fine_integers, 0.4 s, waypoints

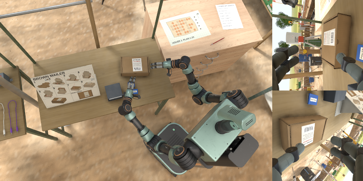R 613 -134 219, 63 43 -64, 27 65 71, 48, tips 0 -33 146, 12 32 147, -12 32 147. L 640 64 191, 50 -82 -28, -22 20 -96, 70, tips 0 44 146, 12 -43 147, -12 -43 147. Base. Camera 294 483 1601, 19 -26 -95, -70 -71 6
61291,-13418,21864,6994,23427,8848,4784,0,-3307,14550,1151,3188,14653,-1151,3186,14657,64034,6363,19087,-7266,21992,-16830,6988,0,4414,14554,1152,-4280,14659,-1151,-4288,14695,0,0,0

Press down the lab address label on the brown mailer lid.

done
